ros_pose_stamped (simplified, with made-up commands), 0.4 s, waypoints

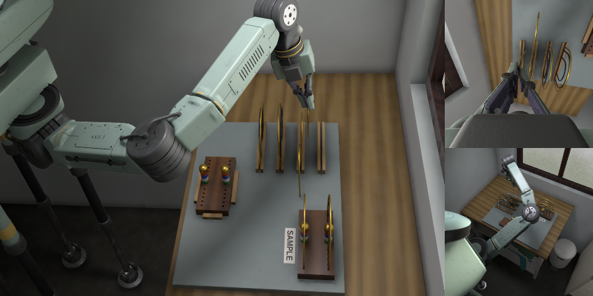R 728 325 234, 24 9 -97, -90 -34 -25, 3. Base. Camera 1046 -574 1126, -36 57 -74, 90 43 -10
pose: {position: {x: 0.7279, y: 0.3248, z: 0.2339}, orientation: {x: -0.817, y: 0.563, z: -0.072, w: 0.105}}
gripper: {position: 0.0026}
base: {forward: 0.0000, left: 0.0000, turn_left: 0.000}

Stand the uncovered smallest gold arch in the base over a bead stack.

pose: {position: {x: 0.6808, y: 0.2422, z: 0.2292}, orientation: {x: -0.820, y: 0.559, z: -0.070, w: 0.101}}
gripper: {position: 0.0000}
